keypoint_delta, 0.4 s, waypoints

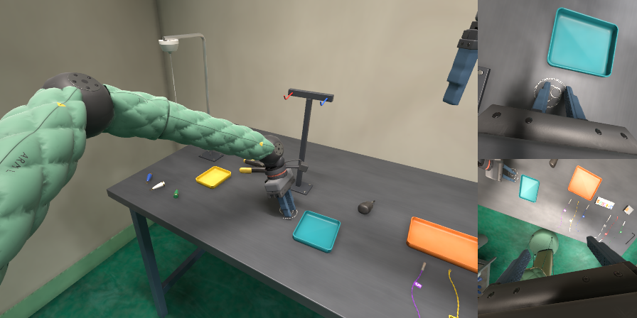R 365 105 371, 0 100 0, 100 0 1, 110. L 159 552 651, 34 91 -25, -52 -4 -85, 28. Camera 1421, 0 49 87, 100 0 0

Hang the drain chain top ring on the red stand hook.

R500500500499500501499500501 L499506500501499499501499499
